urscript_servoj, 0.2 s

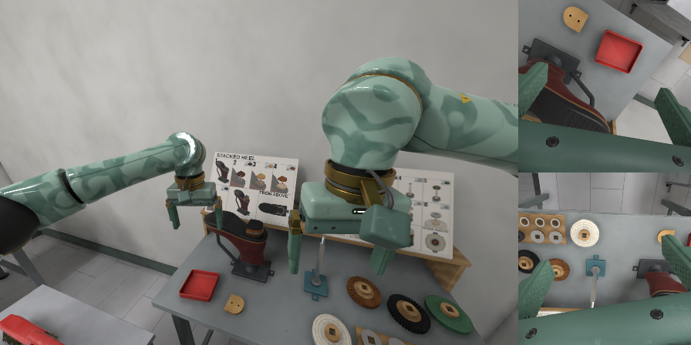R joints 120 33 -80 118 -104 125 -134, 331 -108 446, 0 0 -100, 0 100 0, 110. L joints 103 31 -85 82 138 -124 94, 536 176 348, 0 0 -100, 0 100 0, 110. Torso joints 370. Base. Head 1 22. Camera 148 1 664, 92 1 -38, 1 -100 0
servoj([2.0982, 0.5776, -1.3931, 2.0615, -1.8081, 2.1732, -2.3386]) # right
rq_move(0) # right
servoj([1.7891, 0.5456, -1.4817, 1.4228, 2.4044, -2.1578, 1.6409]) # left
rq_move(0) # left
set_torso([0.370])
set_base([0.000, 0.000, 0.0000])
set_head([0.0140, 0.3897])

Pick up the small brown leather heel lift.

servoj([2.0982, 0.5789, -1.3923, 2.0631, -1.8077, 2.1732, -2.3379]) # right
servoj([1.7898, 0.5456, -1.4821, 1.4244, 2.4048, -2.1578, 1.6424]) # left
set_base([0.021, -0.009, 0.0076])
